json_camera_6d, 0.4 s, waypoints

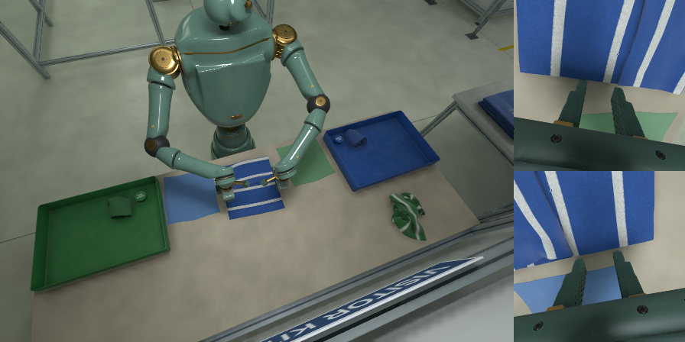R -133 113 1070, -4 45 89, 26 87 -42, 35. L 94 54 1111, -9 30 95, -24 -93 28, 32. Base. Camera 1094, 4 -46 -89
{"right": {"position": [-0.133, 0.113, 1.070], "rotation": [0.966, -0.211, 0.153, 0.257, 0.868, -0.424], "gripper": 0.035}, "left": {"position": [0.094, 0.054, 1.111], "rotation": [-0.968, 0.201, -0.154, -0.237, -0.931, 0.277], "gripper": 0.032}, "base": [0.000, 0.000, 0.000]}

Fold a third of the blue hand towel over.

{"right": {"position": [-0.129, 0.115, 1.040], "rotation": [0.966, -0.211, 0.152, 0.256, 0.869, -0.424], "gripper": 0.038}, "left": {"position": [0.101, 0.066, 1.074], "rotation": [-0.967, 0.206, -0.153, -0.252, -0.868, 0.427], "gripper": 0.037}, "base": [0.000, 0.000, 0.000]}
